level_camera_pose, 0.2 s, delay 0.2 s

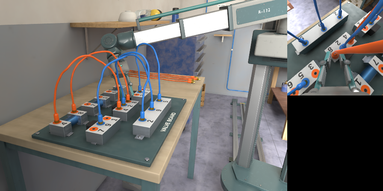R -65 278 790, 32 75 -58, -88 1 -47, 24. Base. Camera 355, 0 34 94, 100 0 0
R484570447532575442412501453024 B500500500

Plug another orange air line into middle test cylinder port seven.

R477559452520586453408500460024
